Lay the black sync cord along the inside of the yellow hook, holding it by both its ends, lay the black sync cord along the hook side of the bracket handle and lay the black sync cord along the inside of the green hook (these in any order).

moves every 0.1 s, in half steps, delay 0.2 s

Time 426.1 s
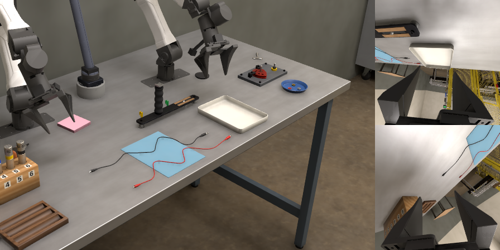C530 R419706600551572452586451517075 L534710703534573440589496546075

hold
R504502498498494503500 L497502490500504500500
R508508493495482506500 L497506475502510501500
R515514487490466513500 L493510447504520501500
R526520482487448517491 L489514419506530502489
R532524474481436521500 L484518395509538502500
R536526469479426521481 L481518377510544503482
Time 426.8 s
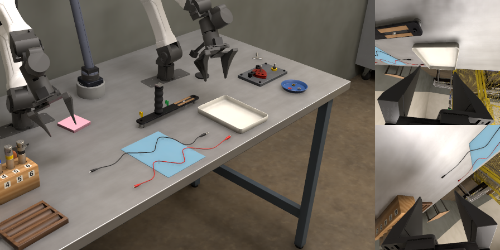C530 R421709598554573458584459536068 L533712694526574439594496535064

R540528468477422517500 L478520367510546503500
R540530468475420513488 L476522366509548504486
R542534472473418509500 L475528371509550504500
R539536475471418508500 L477532382508550503500
R537538481474424505500 L480538404509546502500
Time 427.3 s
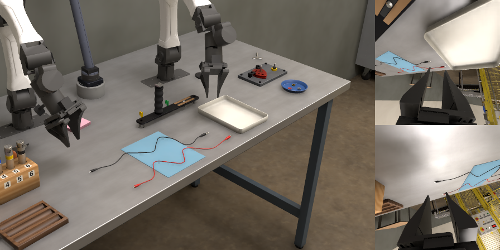C530 R430716591562576480550481585037 L528716664502579439600497499032

R531538489476434502500 L484538432508540503500
R524532495481450498500 L488534460508530503500
R517524498487464497500 L491526478506522502497
R510514497492478497500 L496518489502512501497
R506508499 L498508496502506501500
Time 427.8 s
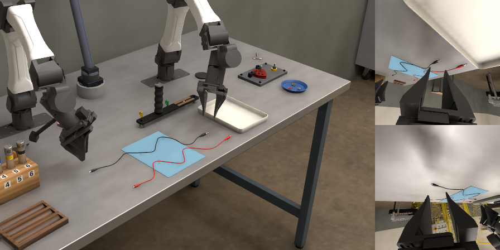C530 R436724588566575498504498600037 L525724649483582445595500470029

R504502501498496499500
L498502499500502500500
hold
hold
L500500500
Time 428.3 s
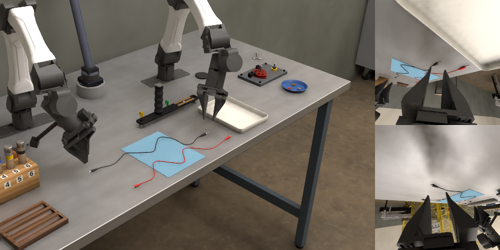C530 R437725588567574500500500600037 L525725648482582446595500468029

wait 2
R510506497 L493510482
R516514495 L487520465
R520522493 L486532456
R519528495 L486536462
R515528497 L491534476
R508522499 L495524486
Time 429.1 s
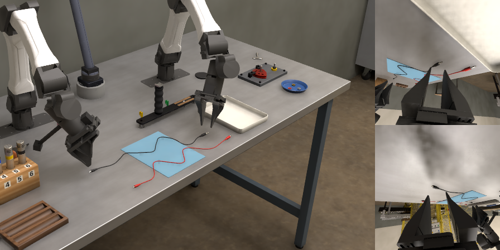C530 R440728587567574500500500600037 L522730642481582446595500467029

R504516498 L498518493
R503514500 L498514496
L500510497
R500506500
hold
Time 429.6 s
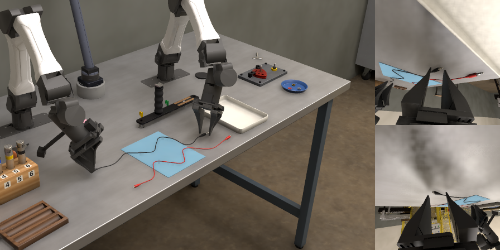C530 R442732587567574500499500600037 L522734640481582446595500467029

R500502500500500500463 L500506500500500500471
hold
L498506499
hold
hold
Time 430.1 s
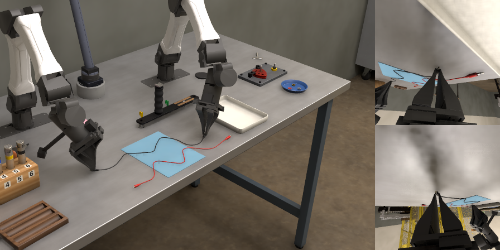C530 R442732587568574500499501600005 L522734640481581445594500467006

hold
R497504500500500503512
hold
hold
R499500502
R499504502
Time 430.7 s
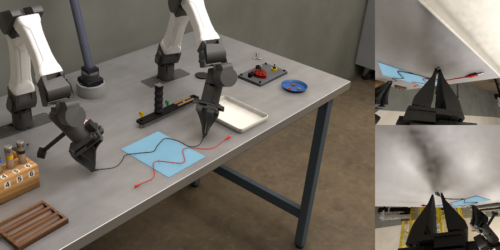C530 R442732587567574500499500600017 L522734640481581445594500467006

R497508500
R497508500500502500483
R500506500
hold
hold
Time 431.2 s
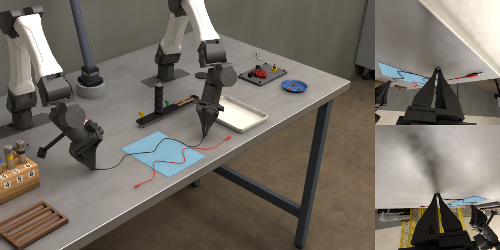C530 R442733588567574501500498600006 L522734640481581445594500467006

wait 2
R494486495 L494486508
R487462500494498501500 L489464514
R484430505496494502500 L492432527
R484408505497488500500 L501410541500498500500
R488394506498480499500 L513396555497498500500
R497390508501474498500 L529400567497496500500
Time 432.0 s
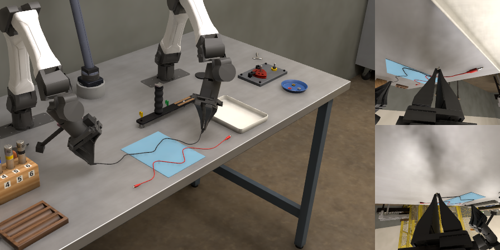C530 R439722589567574503496500600006 L521723644481582445595500468006

R507392510501472498500 L538408579497494500500
R515398517501474498500 L541418589499494502500
R515412529501476498500 L536430601499494502500
R516428545501478498500 L528444609499494502500
R513450562500484500500 L516462618
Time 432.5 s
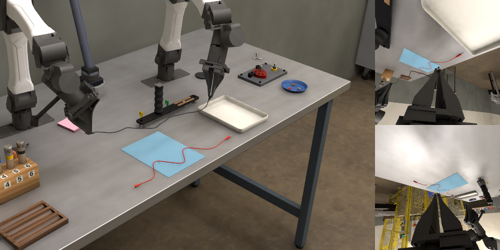C530 R440700591566574515478500597006 L528704661483581444596500471006

R510470573500488500500 L505478622500496500500
R507486583 L494490624
R504496591 L487498626
R491502591 L474502623
R475508589 L463506621
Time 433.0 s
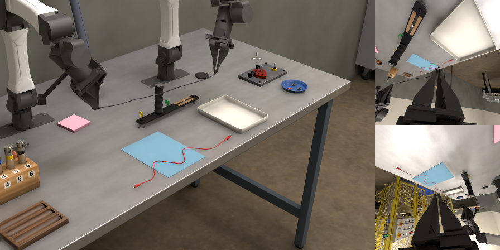C530 R443691607565573523467500594006 L530697689485581443597500474006

R454524583 L452516612497504500500
R443546572 L449532597497506500500
R459580544 L467560566497508500500
R484606518 L494584538498508499500
R504614498 L515592514498506496500
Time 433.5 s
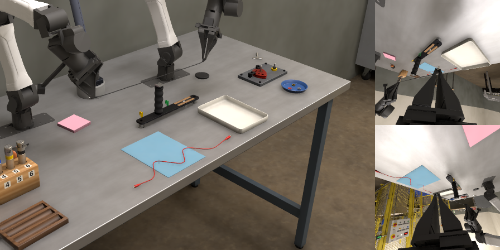C530 R435696627565572524467499594006 L520701714482579442596501472006

R508604489 L523586503501504496500
R508582486 L521572499501502496500
R505558486 L518554499
R498534489 L513530500
L510514503
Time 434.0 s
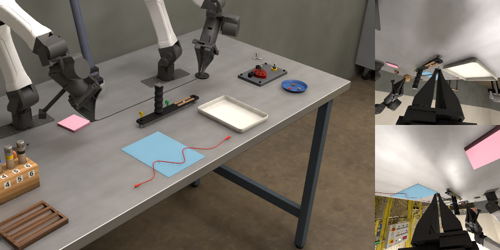C530 R437718628565572524466499594006 L521719716479578441595501468006

R495508494
hold
R495506494 L509506504
R496512492 L505512506
R496518492 L501518508
R496524492 L503524510
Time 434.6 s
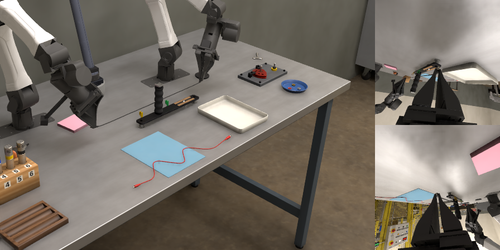C530 R437721628565572524466499594006 L522722716479578440595501468006

R494526491 L505526506
R496528492 L506528505
R496526492 L508528503
R496520492 L508522503
hold
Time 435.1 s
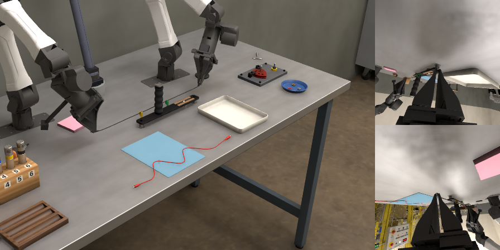C530 R437725628565572524466499594006 L521727716479578440595501468006

hold
hold
R500512497 L503510500
R503520502 L499516494
R506524505 L498522493
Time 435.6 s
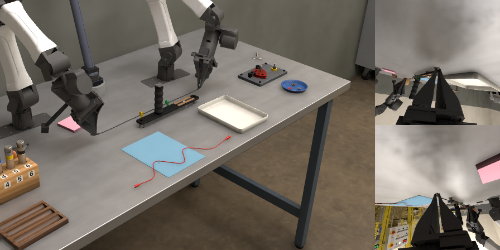C530 R438728628565572524467499594006 L520729716479578440595501468006

R508522506 L498522493
R508520506 L496520495
R506516505 L495516496
R504514501 L497514498
R500512500 L500510500
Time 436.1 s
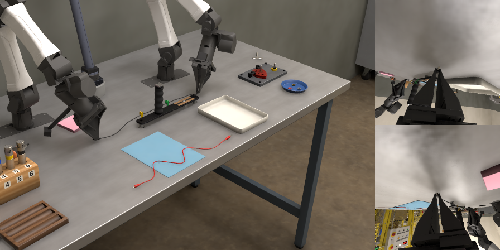C530 R439732629564573523467500594006 L519733714480578441595500468006

L502506501
R498508499
hold
hold
R498506499499500502520 L500502503503500500520
hold
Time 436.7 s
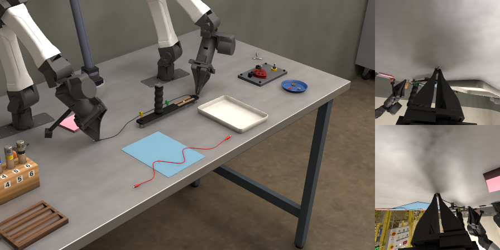C530 R439733629565573523467500594006 L519734714480578441595500468006

hold
L517504498499502492500
R490498513 L517492498
R486480512 L516474499
R480448507505500504524 L515444504500502493523
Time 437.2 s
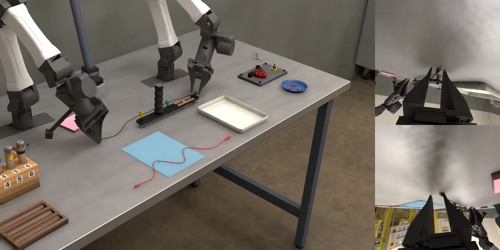C530 R440732628565573521467502594026 L518733714478578441595502468026

R480414497 L508416509
R478396496503500500538 L504402511501500498537
R476394495 L502402511
R478412499502500501504 L500418510500500500504
R484436498500500500500 L500440507
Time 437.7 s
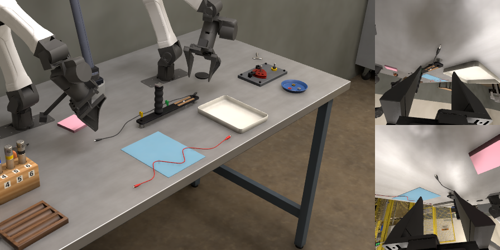C530 R436714627565573522467500595072 L520716716480579442595500468072

R490460500 L499462504
R494480501
hold
L500498500
hold
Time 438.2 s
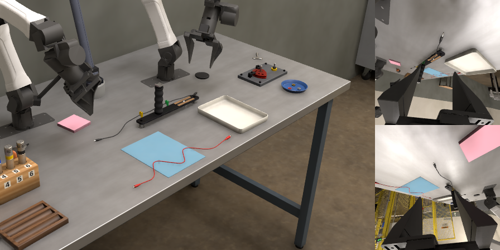C530 R433705627564573522468500595075 L520707717480579442595500468075

hold
hold
hold
hold
hold
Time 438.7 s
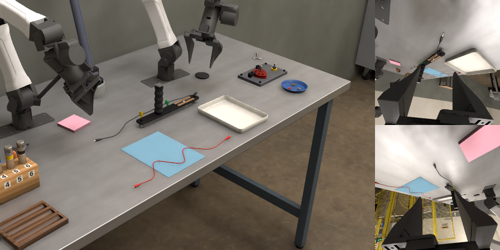C530 R433705627564573522468500595075 L520707717480579442595500468075

hold
hold
hold
hold
hold
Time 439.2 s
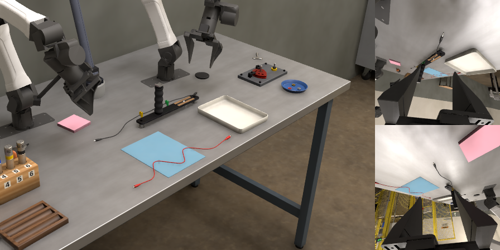C530 R433705627564573522468500595075 L520707717480579442595500468075

hold
hold
hold
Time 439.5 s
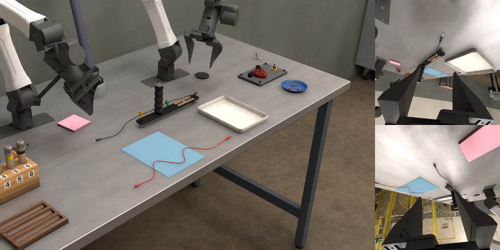C530 R433705627564573522468500595075 L520707717480579442595500468075

hold
hold
hold
hold
hold
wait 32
done
